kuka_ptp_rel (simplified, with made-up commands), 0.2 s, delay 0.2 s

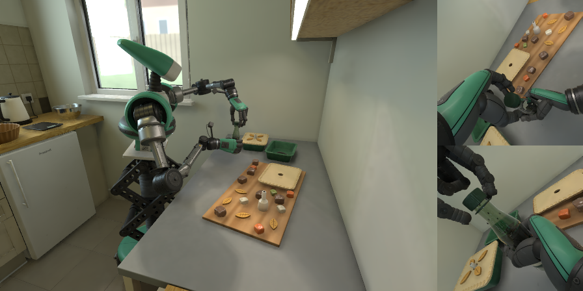R joints 22 35 -55 128 -40 -60 152, 490 -15 111, 69 70 -18, 72 -70 1, 0, tips 15 42 121, 19 52 123, 4 47 122, -12 47 120, -28 62 109. L joints 108 33 -85 105 91 -63 18, 465 -43 220, -1 1 -100, -54 84 1, 38, tips 15 -20 125, 24 -73 125, 6 -73 125, -10 -40 66, -21 -39 59. Torso joints 240. Base. Camera 255 -1169 540, 9 93 -36, 100 -10 0

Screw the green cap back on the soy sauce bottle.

L: PTP_REL {A1 2.90, A2 -6.11, A3 -2.00, A4 -0.41, A5 -5.17, A6 -12.36, A7 25.79}
L: GRIP(37.8)
